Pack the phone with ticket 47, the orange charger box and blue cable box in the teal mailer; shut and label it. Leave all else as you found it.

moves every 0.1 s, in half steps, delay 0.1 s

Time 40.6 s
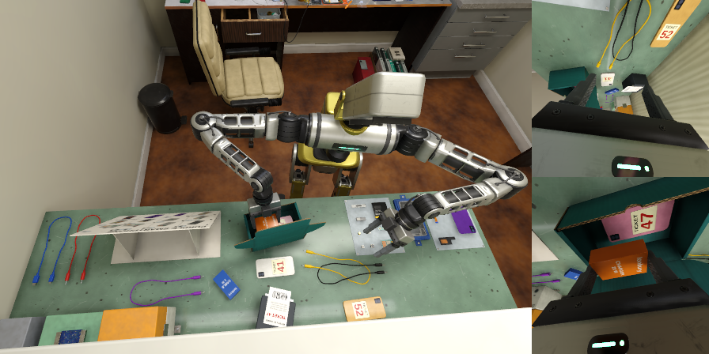C562 R506740320510592463597499525083e449682391 L593716297447578468509468406082e691675336

R500576502e499514484
R500558500e502516488 Le500496500
R498538500
R500518502
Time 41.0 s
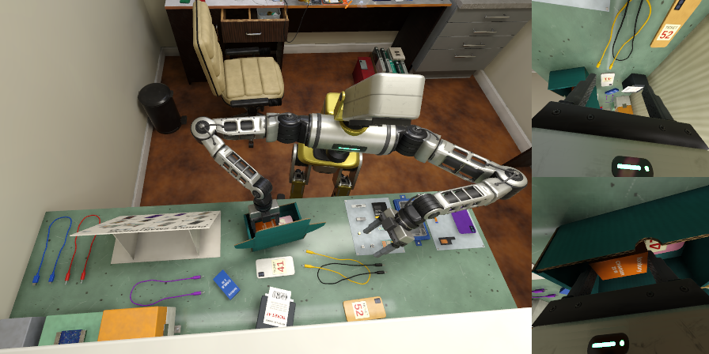C562 R506755320509592462597501525083e449684387 L593716297447578468509468406082e691674336

R500506500
R500502500
hold
R500502500500500500510
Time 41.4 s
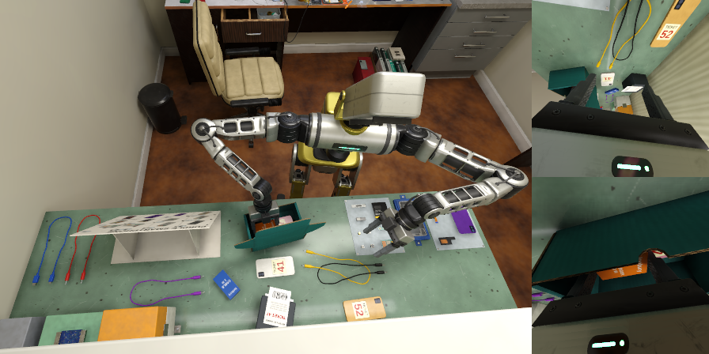C562 R506756320510592462597501526083e449684387 L593716297447578468509468406082e691674336

hold
hold
hold
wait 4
R500494500
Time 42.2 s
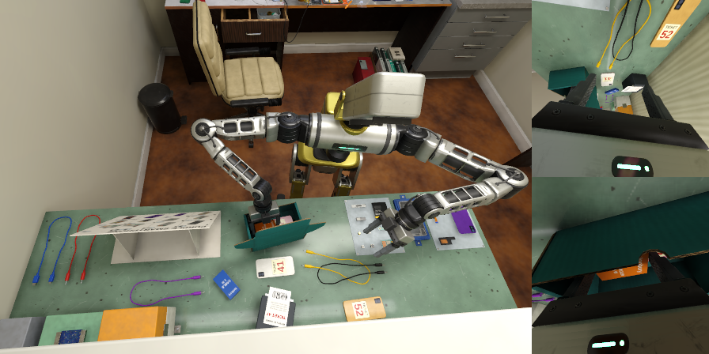C562 R506756320510592462597501526093e449684387 L593716297447578468509468406082e691674336

R500466500
R500434500
R498412504504496502500
R496404506506492504500
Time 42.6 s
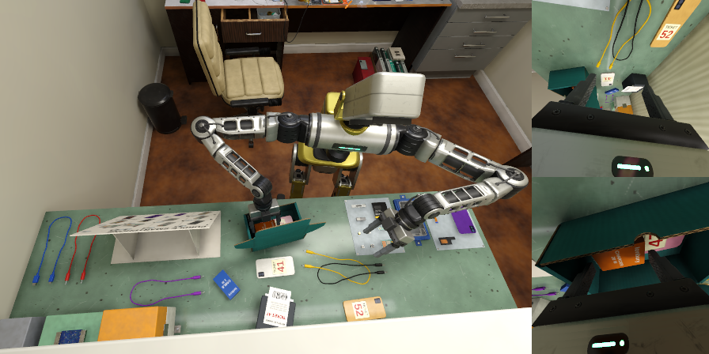C562 R505746320510592462597501526093e449683391 L593716297447578468509468406082e691674336

R488402508510488506500
R478402507514484507500
R466406497514484507500
R457414484514484507500
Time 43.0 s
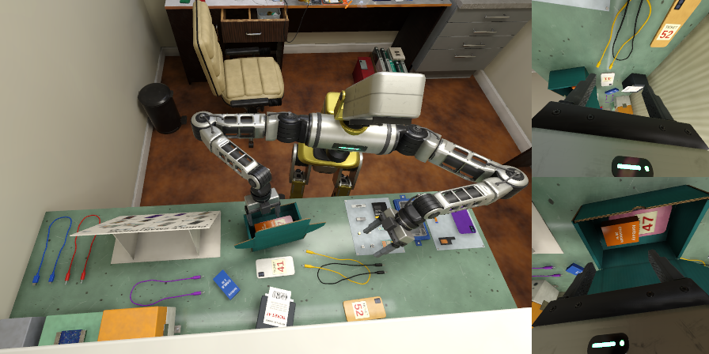C562 R502724322509595471593502536093e449680391 L593716297447578468509468406082e691674336

R449424466512484508500e507464468
R442436450512484508500
R440452436512486508500
R441468426512486508500
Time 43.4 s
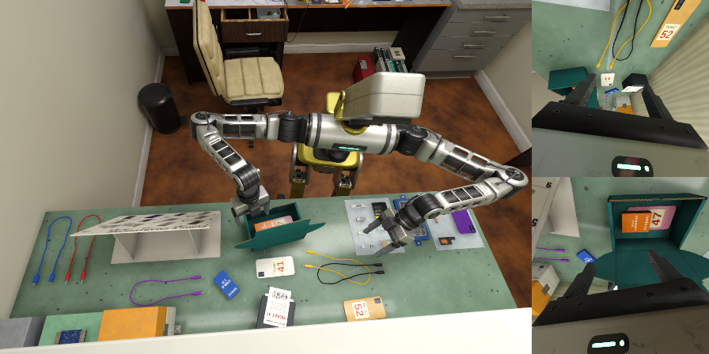C562 R490708313507598481588503547093e451672382 L593716297447578468509468406082e691674336

R445484418510486508500
R449498414508488508500
R453518412508488508500
R457534412508488508500e539484420
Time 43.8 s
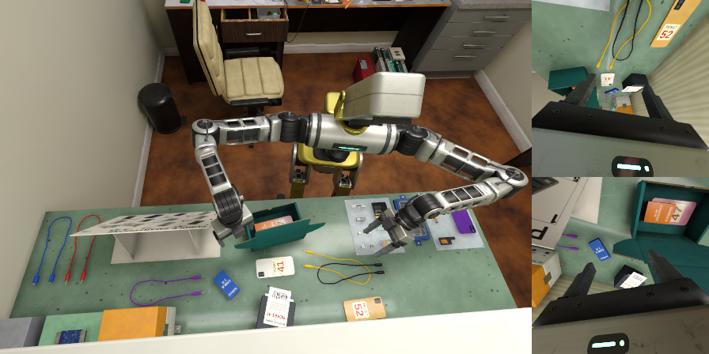C562 R478705295504599490583502556093e457667366 L593716297447578468509468406082e691674336

R465550417508490508500
R473562423508490508500
R479578433506490506500
R486588442506490506500
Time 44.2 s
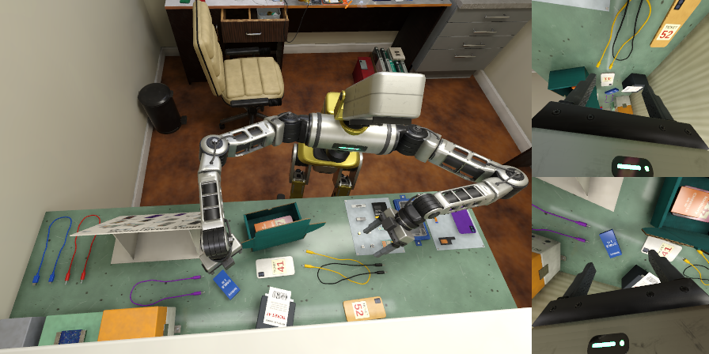C562 R471716278500600498577501563093e467668349 L593716297447578468509468406082e691674336

R490596454506492506500
R497602466506492506500
R497606478504492506500
R498598488504494506500
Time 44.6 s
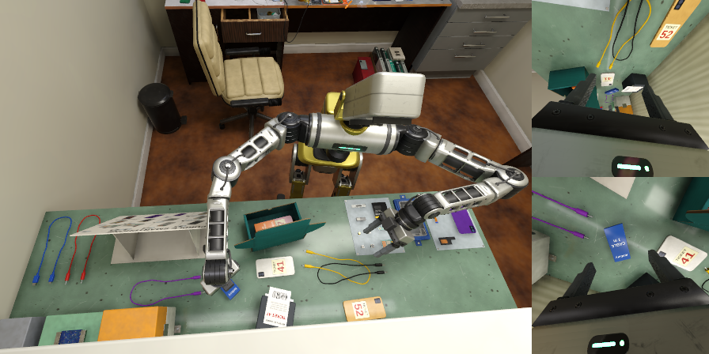C562 R470737269497600503573500569093e475678338 L593716297447578468509468406082e691674336

R498560496502496504500
R500520498
hold
hold
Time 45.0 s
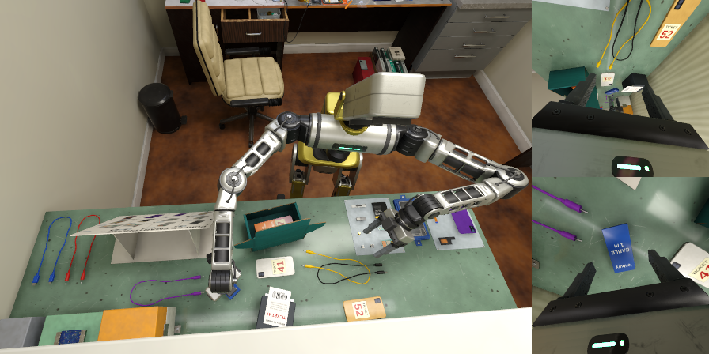C562 R470748268495600505571501570093e477682336 L593716297447578468509468406082e691674336

R500532500500500500497
R498560502500500498500
R498564502
R500548500500502500497
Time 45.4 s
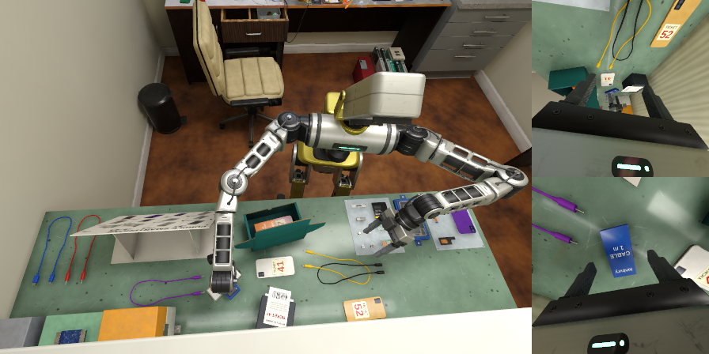C562 R469756268495600505571500570090e478687335 L593716297447578468509468406082e691674336

R502526500
R500508500500500500497
hold
R500500500500500500497
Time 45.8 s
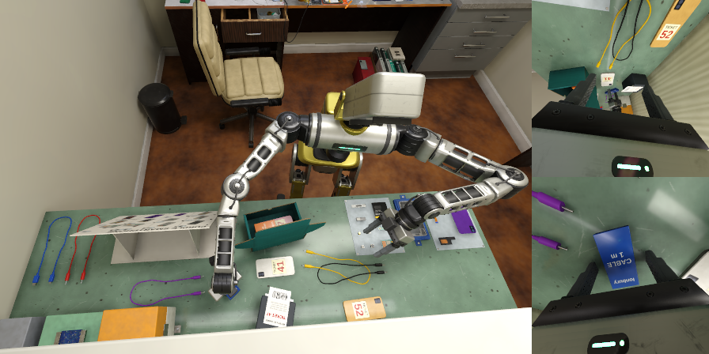C562 R469761268495600505571500570084e479689335 L593716297447578468509468406082e691674336

hold
R500500500500500500466
hold
hold
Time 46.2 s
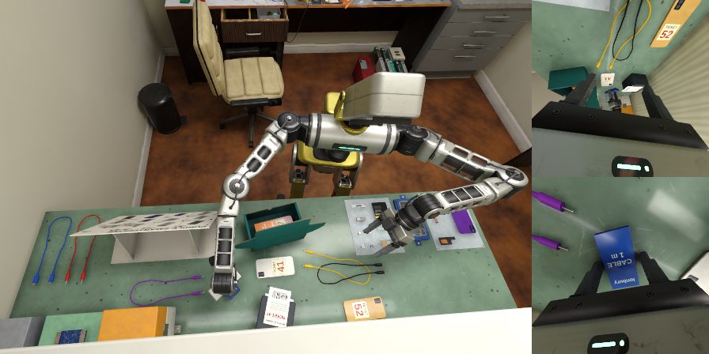C562 R470761268495600505571500570049e479689335 L593716297447578468509468406082e691674336

hold
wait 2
R500464500500492500497
R502426500500482500500
R504406504500468500500
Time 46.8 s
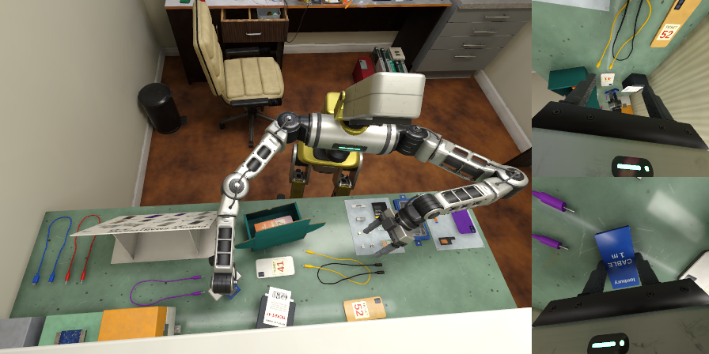C562 R470753268495600504567500574049e477685336 L593716297447578468509468406082e691674336

R506404508500456500500
R509402514500452500500e479446523
R511402522502450500500e481444527
R511406532502448500500
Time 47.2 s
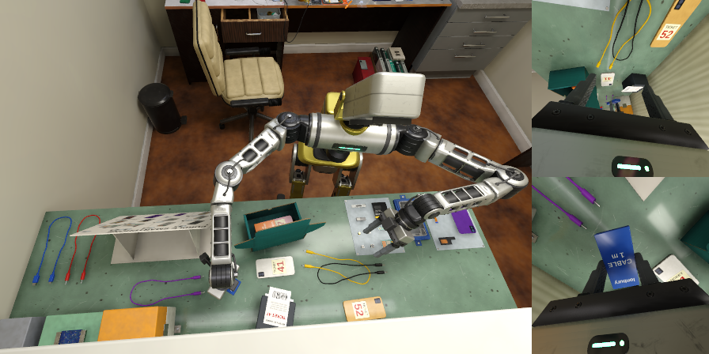C562 R471735270494600502541500591049e472673342 L593716297447578468509468406082e691675336

R513410540500450500500
R512416550500450500500
R512422558502450500500
R513432568502450500500
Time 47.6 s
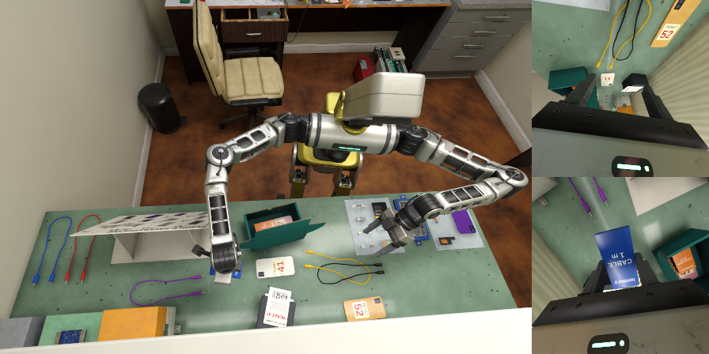C562 R474715280493600500502501600049e465666352 L593716297447578468509468406082e691674336

R515440573500450498500
R517450581500450498500
R523458585502450500500
R529472587502450500500
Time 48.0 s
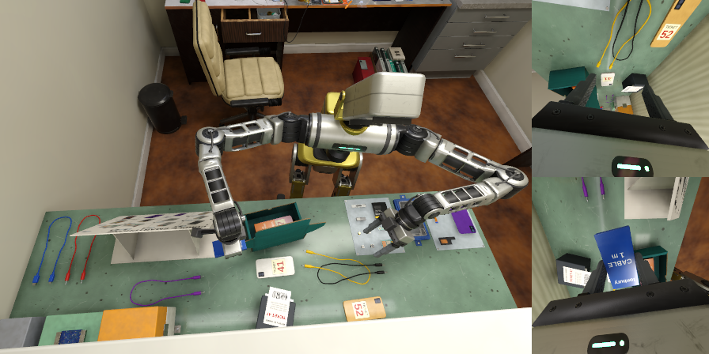C562 R478701299494600496459501591049e457665366 L593716297447578468509468406082e691674336

R537486589502450500500
R545500584502450500500e480512553
R555514578502450500500
R564530566502450498500
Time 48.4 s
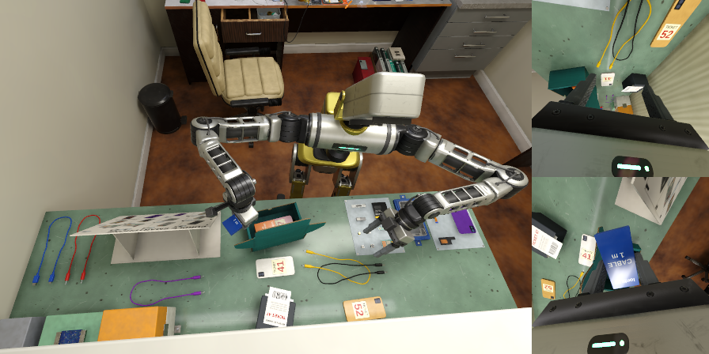C562 R488700318494600494427500569049e453668378 L593716297447578468509468406082e691674336

R570542553502450498500
R574552539502450498500
R575558529502450500500
R577562517502450500500
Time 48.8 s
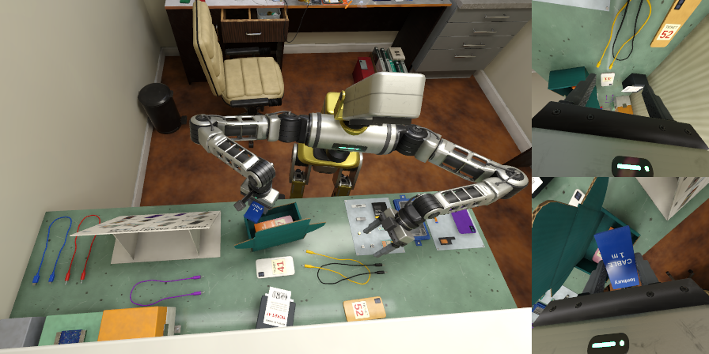C562 R502710327497600493408500540049e452670377 L593716297447578468509468406082e691674336

R574566507502450498500
R570568501500450498500e518496449
R566572498500450498500e524496443
R558576494500450498500
